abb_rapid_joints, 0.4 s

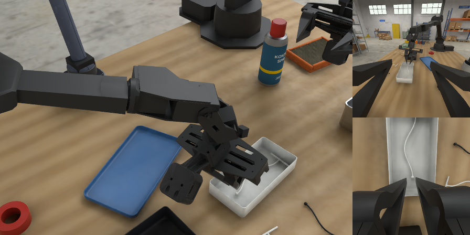R joints 53 45 58 3 61 137, 420 12 38, 14 24 -96, 99 5 15, 16. L joints -2 9 128 88 85 42, 386 279 180, 7 -99 -8, -100 -7 -3, 66. Camera 660 -349 583, -53 51 -68, 70 71 -1
T_ROB_R: MoveAbsJ [52.5,44.5,58.2,2.6,61.3,137.3], vmax, fine, tool0;
T_ROB_R: g_MoveTo 15.5;
T_ROB_L: MoveAbsJ [-2.1,8.9,127.7,88.2,85.2,41.6], vmax, fine, tool0;
T_ROB_L: g_MoveTo 66.0;

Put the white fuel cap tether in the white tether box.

T_ROB_R: MoveAbsJ [51.2,30.1,70.6,6.6,59.9,134.8], vmax, fine, tool0;
T_ROB_R: g_MoveTo 52.1;
